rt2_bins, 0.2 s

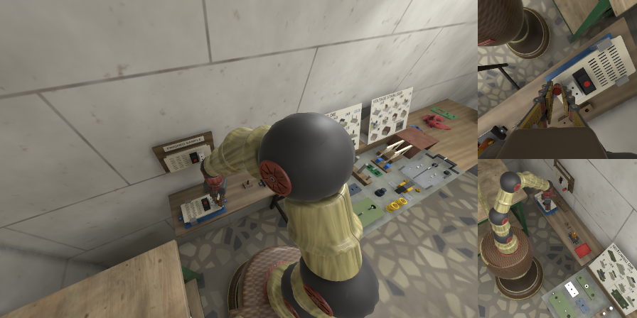R 414 228 988, 0 1 -100, 28 96 1, 17. Camera 52 183 1723, 64 -10 -76, -15 -99 0

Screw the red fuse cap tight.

0 128 128 128 128 129 48 229
